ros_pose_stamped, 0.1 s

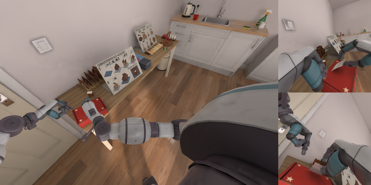R 659 12 914, 80 2 -60, 60 -6 80, 16, tips 21 40 154, 30 76 154, 5 76 154. L 704 123 912, -1 -54 -84, -74 57 -36, 0, tips 29 -55 100, 26 -61 154, 8 -54 93. Base. Camera 135 -45 1508, 53 -38 -76, -58 -81 0
right_pose: {position: {x: 0.6591, y: 0.0118, z: 0.9145}, orientation: {x: 0.647, y: 0.618, z: 0.331, w: 0.300}}
right_gripper: {position: 0.0158}
right_thumb: {thumb_x: 0.0211, thumb_y: 0.0396, thumb_z: 0.1536}
right_index: {index_x: 0.0297, index_y: 0.0757, index_z: 0.1545}
right_middle: {middle_x: 0.0055, middle_y: 0.0759, middle_z: 0.1541}
left_pose: {position: {x: 0.7039, y: 0.1226, z: 0.9115}, orientation: {x: 0.388, y: -0.877, z: 0.257, w: 0.121}}
left_gripper: {position: 0.0000}
left_thumb: {thumb_x: 0.0294, thumb_y: -0.0547, thumb_z: 0.0998}
left_index: {index_x: 0.0259, index_y: -0.0611, index_z: 0.1541}
left_middle: {middle_x: 0.0082, middle_y: -0.0541, middle_z: 0.0933}
base: {forward: 0.0000, left: 0.0000, turn_left: 0.000}

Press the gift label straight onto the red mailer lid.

right_pose: {position: {x: 0.6611, y: 0.0128, z: 0.9015}, orientation: {x: 0.647, y: 0.618, z: 0.331, w: 0.300}}
right_gripper: {position: 0.0152}
right_thumb: {thumb_x: 0.0211, thumb_y: 0.0406, thumb_z: 0.1535}
right_index: {index_x: 0.0297, index_y: 0.0756, index_z: 0.1545}
right_middle: {middle_x: 0.0055, middle_y: 0.0751, middle_z: 0.1542}
left_pose: {position: {x: 0.7061, y: 0.0885, z: 0.8980}, orientation: {x: 0.326, y: -0.894, z: 0.289, w: 0.102}}
left_thumb: {thumb_x: 0.0292, thumb_y: -0.0548, thumb_z: 0.0997}
left_index: {index_x: 0.0261, index_y: -0.0600, index_z: 0.1539}
left_middle: {middle_x: 0.0083, middle_y: -0.0541, middle_z: 0.0931}
base: {forward: 0.0000, left: -0.0001, turn_left: 0.000}
